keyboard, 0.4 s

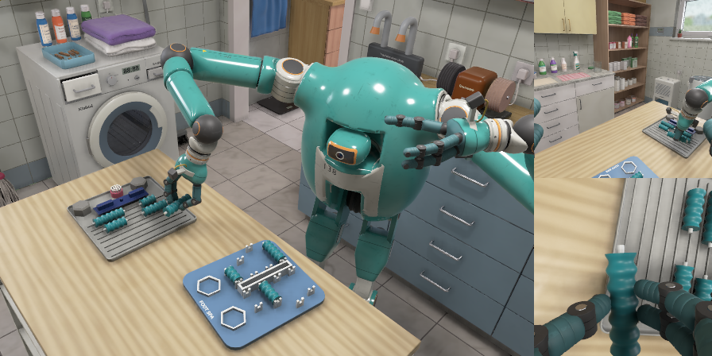R -215 754 984, -37 93 -2, -77 -30 56, 19, tips 0 -18 145, 12 17 146, -12 19 147. L 254 402 728, -100 7 1, 2 3 100, 126, tips 0 75 145, 12 -74 147, -12 -74 147. Base. Camera 855, 2 56 83, 100 -3 0

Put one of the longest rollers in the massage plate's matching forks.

R> d68 s52 k1 q16 j2 x15
